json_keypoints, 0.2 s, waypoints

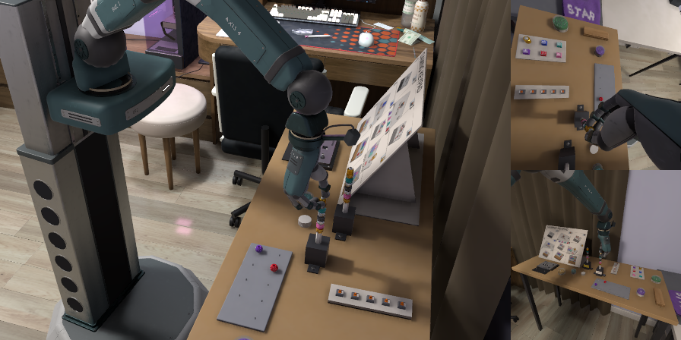R 650 -126 169, 34 50 -80, -45 -66 -60, 6, tips 13 35 124, 24 55 125, 6 57 124. Camera 866 -936 828, -33 74 -58, 91 41 1
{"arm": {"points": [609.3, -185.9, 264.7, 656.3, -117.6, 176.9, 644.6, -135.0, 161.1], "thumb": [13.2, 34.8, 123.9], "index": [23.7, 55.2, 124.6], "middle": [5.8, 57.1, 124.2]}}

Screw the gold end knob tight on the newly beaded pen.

{"arm": {"points": [588.0, -160.3, 264.0, 657.1, -120.2, 173.9, 643.2, -128.1, 161.9], "thumb": [16.8, 52.2, 117.5], "index": [22.4, 49.9, 122.6], "middle": [5.7, 49.7, 121.1]}}
